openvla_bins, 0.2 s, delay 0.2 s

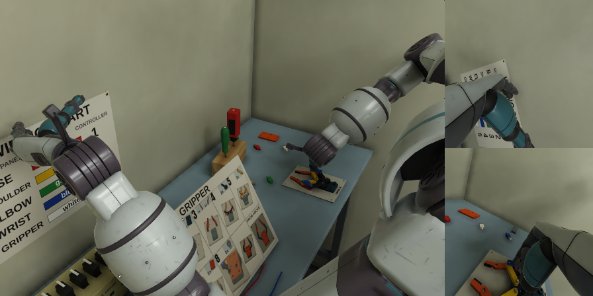R 351 66 1443, 4 65 76, 52 -66 54, 0, tips 30 54 100, 26 59 153, 8 55 93. L -364 -66 820, -14 -59 79, 90 -41 -15, 119, tips 21 14 152, 30 -130 154, 6 -130 154. Base. Camera 868, 0 -85 -52

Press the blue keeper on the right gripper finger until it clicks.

129 128 129 128 128 128 0 128 128 128 128 128 128 128 128 128 128 128 128 128 128 128 255 128 128 128 128 128 128 128 128 128 128 128 128
